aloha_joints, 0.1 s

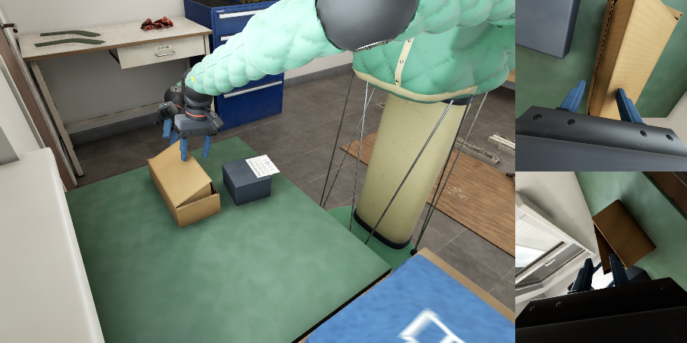R joints 9 56 -27 101 131 -35 -154, 724 -334 851, 49 84 -23, -40 -2 -92, 30. L joints 94 3 -119 94 80 -61 3, 700 -199 861, 18 0 -98, 98 -4 18, 56. Torso joints 748. Base. Camera 973 515 1374, -45 -65 -61, -83 56 1
[1.635, 0.060, -2.081, 1.644, 1.390, -1.062, 0.050, 0.51, 0.154, 0.973, -0.467, 1.764, 2.279, -0.613, -2.695, 0.28, 0.748, 0.000, 0.000, 0.000]

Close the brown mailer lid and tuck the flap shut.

[1.617, 0.054, -2.092, 1.636, 1.382, -1.052, 0.053, 0.51, 0.016, 0.980, -0.379, 1.870, 2.236, -0.530, -2.703, 0.28, 0.748, 0.000, 0.000, 0.000]
